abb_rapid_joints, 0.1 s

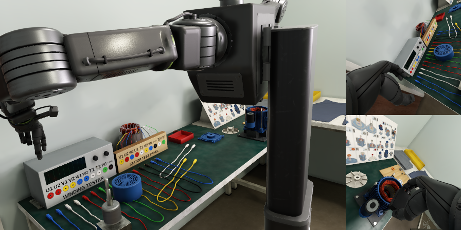R joints 21 111 -92 94 35 -25 135, 142 -718 236, 1 1 -100, 1 -100 -1, 44, tips 13 11 105, 20 67 105, 6 68 105, -9 35 47, -18 35 42. L joints 95 73 -113 101 101 -37 -21, 512 318 323, 0 1 -100, -75 66 0, 44, tips 13 -11 105, 20 -68 105, 5 -68 105, -8 -34 55, -18 -33 50. Torso joints 871. Base. Camera -191 762 627, 48 -82 -29, -87 -48 -8
T_ROB_R: MoveAbsJ [20.5,111.3,-91.9,93.8,34.8,-24.6,135.4], vmax, fine, tool0;
T_ROB_R: g_MoveTo 44.1;
T_ROB_R: Set_thumb [12.8,10.9,104.6];
T_ROB_R: Set_index [20.4,67.4,105.1];
T_ROB_R: Set_middle [5.7,67.7,105.1];
T_ROB_R: Set_ring [-8.8,35.4,46.7];
T_ROB_R: Set_little [-18.3,35.3,42.5];
T_ROB_L: MoveAbsJ [95.1,72.8,-112.5,100.8,101.1,-36.9,-21.4], vmax, fine, tool0;
T_ROB_L: g_MoveTo 44.4;
T_ROB_L: Set_thumb [12.8,-10.8,104.5];
T_ROB_L: Set_index [19.9,-67.6,105.3];
T_ROB_L: Set_middle [5.3,-68.1,105.2];
T_ROB_L: Set_ring [-8.0,-33.6,55.2];
T_ROB_L: Set_little [-17.6,-32.7,49.8];
Set_torso [870.6];
Set_base [0.0,0.0,0.0];

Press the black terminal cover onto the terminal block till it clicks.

T_ROB_R: MoveAbsJ [18.5,108.8,-97.0,85.4,41.9,-19.9,137.7], vmax, fine, tool0;
T_ROB_R: g_MoveTo 29.6;
T_ROB_R: Set_thumb [15.6,41.9,96.5];
T_ROB_R: Set_index [18.9,50.7,102.1];
T_ROB_R: Set_middle [4.7,51.9,101.1];
T_ROB_R: Set_ring [-8.5,35.1,46.9];
T_ROB_R: Set_little [-17.9,35.3,42.4];
T_ROB_L: Set_thumb [12.7,-10.5,104.6];
T_ROB_L: Set_middle [6.0,-67.5,105.0];
T_ROB_L: Set_ring [-8.0,-33.8,54.8];
T_ROB_L: Set_little [-18.0,-33.1,49.2];
